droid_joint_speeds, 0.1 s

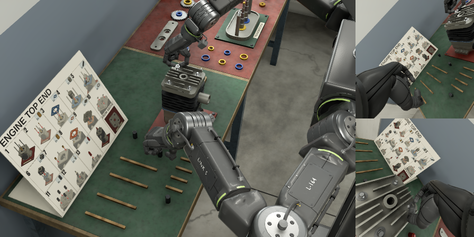R joints 104 35 -110 98 75 -54 51, 570 -87 1024, -9 -3 -100, 93 35 -10, 5, tips 15 25 91, 15 48 92, 6 37 54, -9 35 48, -18 35 44. L joints 121 83 -117 128 75 -59 35, 453 290 1072, 0 0 -100, -97 26 0, 11, tips 14 -23 91, 14 -56 92, 5 -36 62, -8 -34 55, -18 -33 50. Torso joints 761. Base. Camera 150 930 1954, 26 -63 -73, -92 -38 1

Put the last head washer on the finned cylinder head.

[-0.04, -0.02, -0.01, -0.02, -0.04, 0.02, 0.02, 0.99, 0.000, 0.000, 0.000, 0.000, 0.000, 0.000, 0.000, 0.000, 0.000, 0.000, 0.000, 0.000, 0.000, 0.000, 0.000, 0.00, 0.00, 0.00, 0.00, 0.00, 0.00, 0.00, 0.87, 0.000, 0.000, 0.000, 0.000, 0.000, 0.000, 0.000, 0.000, 0.000, 0.000, 0.000, 0.000, 0.000, 0.000, 0.000, 0.000, 0.000, 0.000, 0.00]
